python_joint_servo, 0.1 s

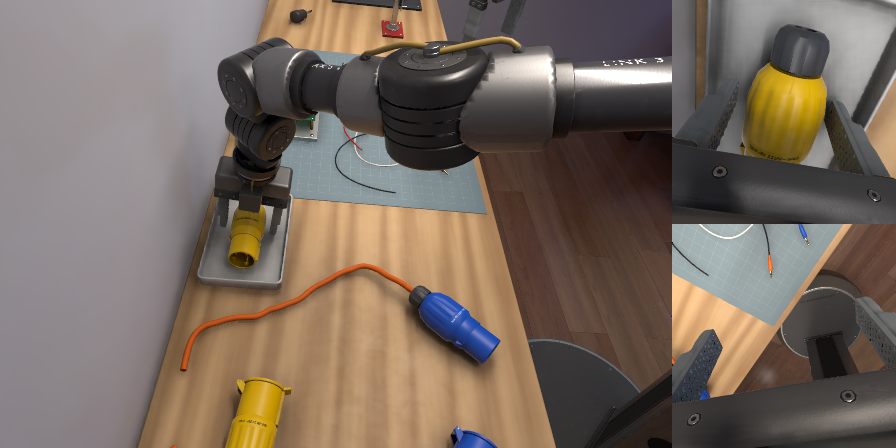R joints 120 -21 -125 72 -52 41 -172, 517 104 275, 0 0 -100, 0 -100 0, 110. L joints 71 41 -85 39 -67 -6 42, 614 534 25, 11 6 -99, -70 -70 -12, 72. Torso joints 809. Camera 147 846 631, 45 -51 -73, -68 -73 9
right.servo_j([2.099, -0.370, -2.190, 1.249, -0.907, 0.709, -3.006])
right.gripper.move(0.110)
left.servo_j([1.236, 0.718, -1.488, 0.687, -1.170, -0.107, 0.727])
left.gripper.move(0.072)
torso.move(0.809)

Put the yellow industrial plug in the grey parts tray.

left.servo_j([1.237, 0.721, -1.486, 0.694, -1.172, -0.109, 0.731])
left.gripper.move(0.077)
